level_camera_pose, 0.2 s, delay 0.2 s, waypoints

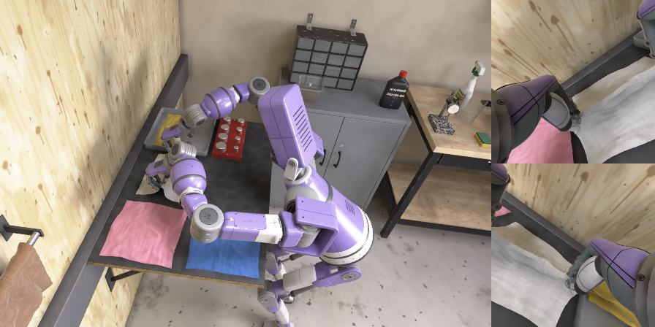R -230 1011 1115, 0 100 0, -100 0 9, 0, tips 15 33 123, 20 47 124, 5 49 124, -12 47 121. L -249 1011 924, -1 100 0, 100 1 -9, 0, tips 15 -32 124, 20 -45 124, 5 -44 124, -12 -47 121. Base. Camera 1980, 6 69 72, 100 -9 0
R442753529500600500400500509000t500500500i500500500m500500500r500500500 L438753481499600500600501491000t500500500i500500500m500500500r500500500 B500500500

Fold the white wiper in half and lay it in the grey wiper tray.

R443745529499600500400499510000t501509497i500493497m500498499 L439745481499600501600501490000t501488497i500507497m500501499
